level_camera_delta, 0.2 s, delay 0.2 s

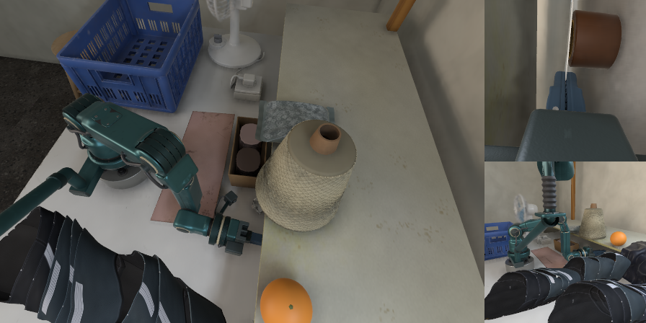R 120 527 101, 97 7 -22, -7 100 1, 0. Camera 1319, 3 86 51, 100 -3 0

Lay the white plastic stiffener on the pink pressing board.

R496490500500500500499
